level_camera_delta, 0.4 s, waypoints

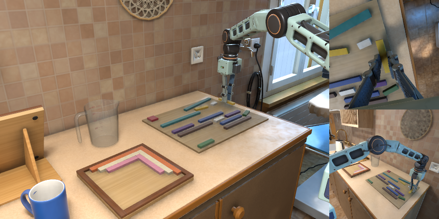R 286 464 1238, -1 100 0, 80 1 60, 17. Base. Camera 513, -1 39 92, 100 1 0

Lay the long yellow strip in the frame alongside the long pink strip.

R461464443500499500495
